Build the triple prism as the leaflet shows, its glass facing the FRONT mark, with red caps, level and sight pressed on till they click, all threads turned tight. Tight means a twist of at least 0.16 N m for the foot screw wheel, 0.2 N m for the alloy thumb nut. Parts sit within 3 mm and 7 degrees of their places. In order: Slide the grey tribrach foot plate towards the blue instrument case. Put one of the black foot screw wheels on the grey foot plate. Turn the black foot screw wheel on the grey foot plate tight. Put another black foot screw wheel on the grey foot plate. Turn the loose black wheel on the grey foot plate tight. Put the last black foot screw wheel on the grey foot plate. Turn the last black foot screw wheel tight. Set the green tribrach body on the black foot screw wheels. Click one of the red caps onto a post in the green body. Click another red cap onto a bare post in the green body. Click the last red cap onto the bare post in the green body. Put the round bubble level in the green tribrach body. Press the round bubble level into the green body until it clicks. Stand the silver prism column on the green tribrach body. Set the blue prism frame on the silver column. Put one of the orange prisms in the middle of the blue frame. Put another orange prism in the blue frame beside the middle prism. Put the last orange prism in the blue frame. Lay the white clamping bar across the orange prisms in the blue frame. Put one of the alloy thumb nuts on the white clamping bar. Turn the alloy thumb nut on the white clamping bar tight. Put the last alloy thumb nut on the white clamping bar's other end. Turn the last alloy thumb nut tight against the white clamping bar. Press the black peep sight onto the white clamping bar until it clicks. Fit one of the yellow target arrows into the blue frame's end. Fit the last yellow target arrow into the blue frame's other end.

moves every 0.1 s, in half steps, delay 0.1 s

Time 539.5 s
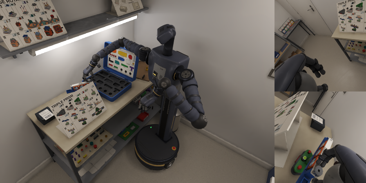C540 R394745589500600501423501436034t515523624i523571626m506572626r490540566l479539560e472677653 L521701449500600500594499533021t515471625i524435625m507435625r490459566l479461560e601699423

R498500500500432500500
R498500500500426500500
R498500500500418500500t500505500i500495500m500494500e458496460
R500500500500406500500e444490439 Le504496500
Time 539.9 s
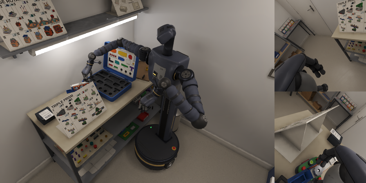C540 R394745589500600501458501409034t515523624i523571626m506572626r490540566l479539560e468677650 L521701449500600500594500533021t515471625i524435625m507435625r490459566l479461560e601699423

R500498498500398500500t500505500i500494500m500494500
R496496496498402500500t500505500i500494500m500499500
R500502498500416500500t500504500
R500500500500450500500t500502499i500498499m500498499
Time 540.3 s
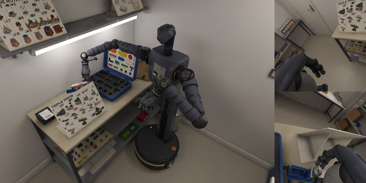C540 R394745589500600500534500406022t515529625i524565626m506566626r490540566l479539560e453677631 L521701448501600500594499533021t515471625i524435625m507435625r490459566l479461560e601698423

R500500502502486500500t501508497i499496498m500494498r500500498l500500498
R502502502502530500500t501515495i499493497m499491497r500500497l500500497
R502500502500566500500l501500497
R502500504500590500500t501512497i499495499m500494498r500500497l501501497
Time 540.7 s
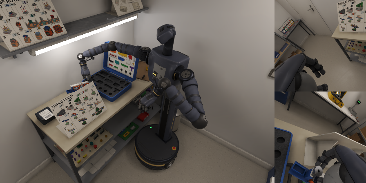C540 R394745589500600501532501405018t515530624i524563625m506564625r490540564l479539557e456677635 L521701448501600500594499533021t515471625i524435625m507435625r490459566l479461560e601698423

R502500502500598500500r500500497
R502498500500596502500t502514496i499494498m500493497l500500498
R502498498500588502500t502516495i499493498m500492497r500500497l500500498
R502498498498578502500l500500498
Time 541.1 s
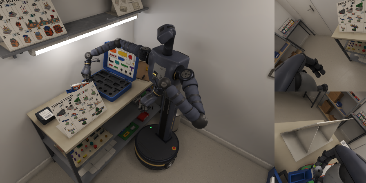C540 R394745589500600501465501406018t514531624i524563625m506564625r490540561l479540555e468676649 L521701449501600500594499533021t515471625i524435625m507435625r490459566l479461560e601698423

R502498498498572502500r500501497l500501498
R502498498498566502500l500501498
R502498498498564500500e513506509
R502498498500566500500r499501498l500501499
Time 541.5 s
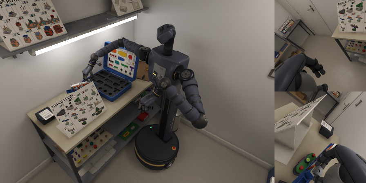C540 R394745589500600501427500432018t514531624i524563625m507564625r490541558l479540552e472677653 L521701449501600500594499533021t515471625i524435625m507435625r490459566l479461560e601698423

R500498498500570500500
R500498498500576500500
R500498498500584500500
R500498498500594500500t504515495r500501499e456494462
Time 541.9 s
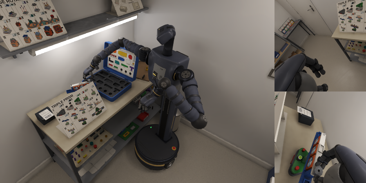C540 R394745589500600500401500484018t514531624i524563625m507564625r490542556l478541551e469677651 L521701449500600500594499533021t515471625i524435625m507435625r490459566l479461560e600698423

R500498498500606500500e440486440 Le504496500
R500500498502616500500
R496498498502620500500
R500500498502612498500
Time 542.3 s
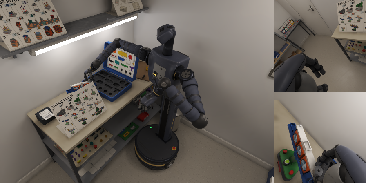C540 R394745588499600499419500559018t515531623i524563625m507564625r490543556l478541551e457675637 L521701449501600500594499533021t515471625i524435625m507435625r490459566l479461560e601698423

R500500498502598498500
R500500500502574498500t501507498i499496499m500496498
R502500500502542498500t500499500i500499500m500499500
R502500500500518498500t500499500i500502500m500502500
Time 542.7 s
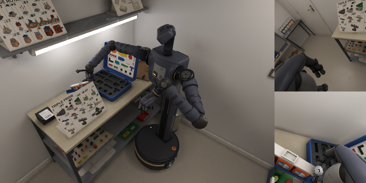C540 R394745588499600500469500595019t515530624i524563625m507564625r490543556l478541551e449675624 L521701448500600500594499533021t515471625i524435625m507435625r490459566l479461560e601698423

Rt500498500i500503500m500503500
R500500500500502500500t501497500i500505500m500504500
R500500500t501495500i500505500m500505500r500499502l500499502
Ri500504500r500497503l500499504
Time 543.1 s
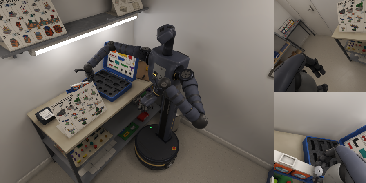C540 R394745588499600500474500596024t515528624i524566625m507567625r490543556l478541551e449675624 L521701449500600500594499533021t515471625i524435625m507435625r490459566l479461560e601698423

Rt500497500i500503500r500498506l500499503
R500500502500486500500t500498501r500499504l501499505
R502500502500456500500l501499504
R502500502500428500500r500500502l501499504
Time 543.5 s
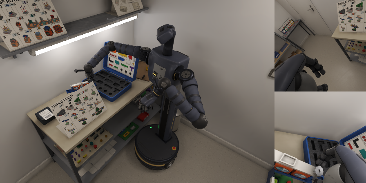C540 R393745588499600500470500595033t515523624i524571625m507571625r490540561l478540555e450675624 L521701448501600500594499533021t515471625i524435625m507435625r490459566l479461560e601698423

R502498500500408500500r500500502l500500502e543498570
R502498500500396500500r500500502 Le496506502
R502498500500392500500r500500502l500500501
R502500502500394500500r500500502
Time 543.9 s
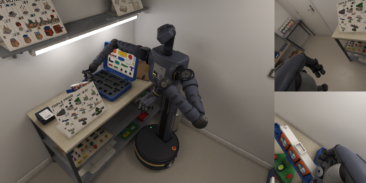C540 R394745588500600500414500550034t515523625i524571625m507571625r490540564l478539559e461676642 L521701449500600500594499533021t515471625i524435625m507435625r490459566l479461560e601699423

R502500502500396500500r500500502
R502500502498404500500
R500500502498414500500
R498498500498424500500
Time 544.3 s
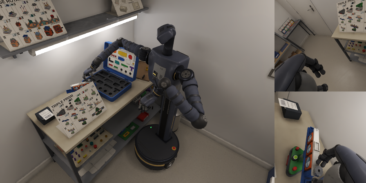C540 R394745588500600501401501487034t515523625i524571625m507571625r490540566l478539560e469677651 L521701449500600500594499533021t515471625i524435625m507435625r490459566l479461560e601699423

R498498500498432500500
R498498502498438500500
R498498502498442500500
R498500500500442500500
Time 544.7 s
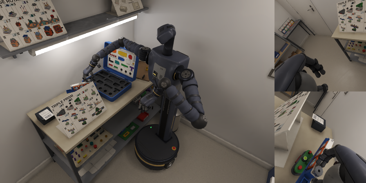C540 R394745589500600501423500436034t515523625i524571625m507571625r490540566l478539560e472677653 L521701448500600500594499533021t515471625i524435625m507435625r490459566l479461560e601699423

R500500500500438500500
R500500500500432500500
R500500500500424500500
R500500500500414500500t500506500i500495500m500495500e451494449 Le498500500
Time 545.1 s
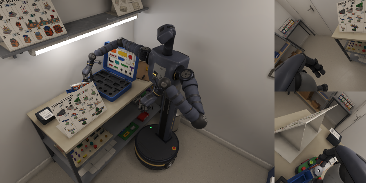C540 R394745589500600501455501411034t515523625i524571625m507571625r490540566l478539560e468677650 L521701449500600500594500533021t515471625i524435625m507435625r490459566l479461560e601699423

R498500500500404500500
R496496498498402500500t500506500i500495500m500495500
R500500498500410498500t500505500i500495500m500495500
R500500498500434500500t500501500i500499500m500499500
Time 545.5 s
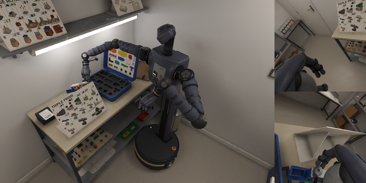C540 R394745589500600500528500404023t515529625i524566625m507566625r490540566l478539560e454676632 L521701449500600500594500533021t515471625i524435625m507435625r490459566l479461560e600699423

R500500500502468500500t500507498i499497499m500497499r500500499l501500499
R502502502502506500500t500514495i499495498m499495497r500500497l501500497
R502502504502546500500t500519494i499492498m499492497e527490546 Le498500500
R502500504500576500500i499492498r500500497
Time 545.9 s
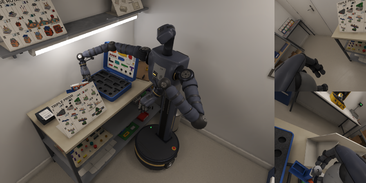C540 R394745589500600500541500409019t516531624i524565625m506564625r490540564l479539558e454676632 L521701448501600500594499533021t515471625i524435625m507435625r490459566l479461560e600699423

R504500502500594500500t502516495i498491498r500500497l501500497
R504500500500598500500t503516495m500492497
R502500498500594502500r500500497
R500500498498586502500r500501497l500500498
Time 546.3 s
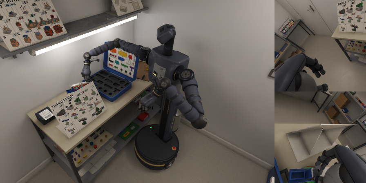C540 R394745589501600501475501403017t514532624i524564625m506564625r490540561l479539555e466676648 L521701449500600500594499533021t515471625i524435625m507435625r490459566l479461560e600699423

R500498498498576502500
R502500498500570500500
R500500498500566500500i499491497r500501498l500501498
R500500498500564500500
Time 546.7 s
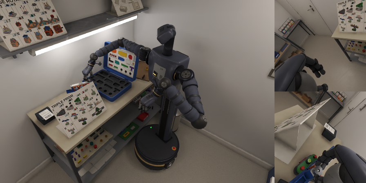C540 R394745589500600501428501431017t514532624i524564625m506564625r490540558l479539553e472677653 L521701449501600500594499533021t515471625i524435625m507435625r490459566l479461560e600699423

R502500498500566500500
R500500498500570500500t504516494r499501499l500501499
R500500498500578502500
R500500498500586502500
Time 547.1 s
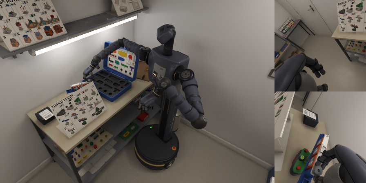C540 R394745589500600500406501467017t514532624i524564625m506564625r490541557l479540551e472677653 L521701449501600500594499533021t515471625i524435625m507435625r490459566l479461560e600699423

R498500498500600500500t504517495r500502499l500501500
R498500498500612498500e435486432 Le502500500
R498500498502618500500
R496498498502620500500
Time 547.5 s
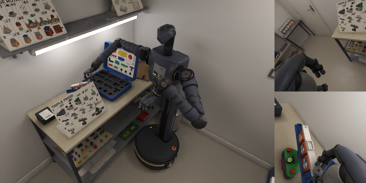C540 R395746588500600499407500537017t514531624i524564625m506563624r490543556l478542551e462676644 L521700449500600500594500533021t515471625i524435625m507435625r490459566l479461560e600699423

R500502498502610498500
R500500498502592498500t504515496i498493498m500494498e456498420
R500500500502562498500t502506498i499497499m500497499
R500500500502534498500t500499500i500501500m500501500
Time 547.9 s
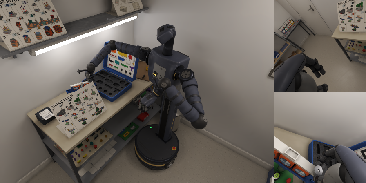C540 R394745588499600500465500594018t514531624i524564625m506564625r490543556l478542551e450674625 L521701448500600500594499533021t515471625i524435625m507435625r490459566l479461560e600699423

R500502502500514498500t500498500i500502500m500502500
R500500500t500497500i500503500m500503500
R500500500500502500500t500496500i500504500m500504500
Rt501494500i500505500m500506500r500498504l501498502
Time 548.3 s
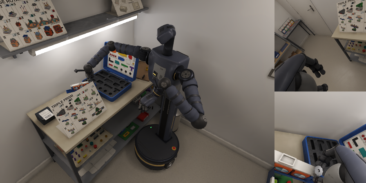C540 R394745588499600500475500597022t514529624i524566625m506566625r490543556l478542551e449675623 L521701449500600500594499533021t515471625i524435625m507435625r490459566l479461560e600699423

Ri500503500m500504500l500499503
R500500500500498498500i500502500r500498507l501498506
R500500500500474500500r500500504l500500504
R502498500500444500500r500500504l500500502
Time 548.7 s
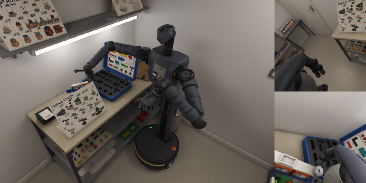C540 R394745588500600500473500596033t515523624i524570625m506571625r490541561l478540555e450675624 L521701448501600500594499533021t515471625i524435625m507435625r490459566l479461560e600699423

R502498502500416500500r500500502l500500502
R502498502500400500500r500500502
R502500502500392500500r500500502
R502500500500392500500l500500501
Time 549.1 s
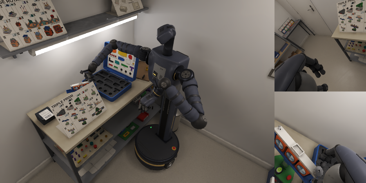C540 R394745588500600501421500561033t515523624i524571625m506571625r490541564l478540558e459676640 L521701449500600500594499533021t515471625i524435625m507435625r490459566l479461560e600699423

R502500502498394500500r500499501
R502500502498398500500r500499501
R500500502498406500500
R500498502498416500500l501499501
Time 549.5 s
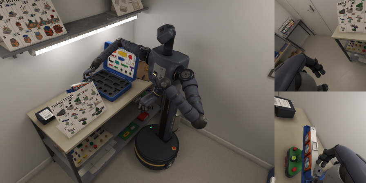C540 R394745588500600501401501489033t515523624i524571625m506571625r490540566l478540559e470677651 L521701449500600500594499533021t515471625i524435625m507435625r490459566l479461560e600699423

R498498502498428500500
R498498500498436502500
R498500500498440500500
R498500502500440500500
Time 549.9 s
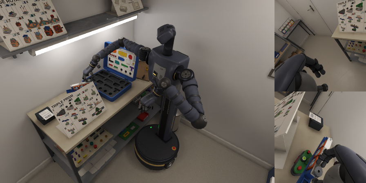C540 R394745588500600500420500440033t515523624i524571625m506571625r490540566l479539560e472677653 L521701449500600500594499533021t515471625i524435625m507435625r490459566l479461560e600699423

R498500502500438500500
R500500502500436500500
R500500500500428500500
R500500500500420500500t500502500i500499500m500499500e455492456 Le498500500
